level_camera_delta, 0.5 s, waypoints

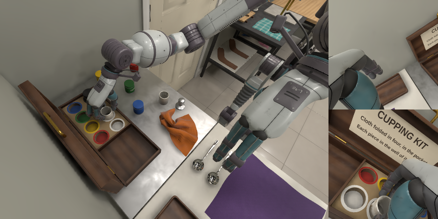R -195 611 380, 0 100 0, -68 0 -73, 39, tips 22 26 153, 30 85 154, 6 87 154. L 196 333 158, 0 100 0, 68 0 73, 119, tips 22 14 152, 30 -130 154, 6 -130 154. Base. Camera 674, 7 83 55, 100 -8 0

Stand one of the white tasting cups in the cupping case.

R502500502500500500503t500498499i500501500m500502500 B500500500
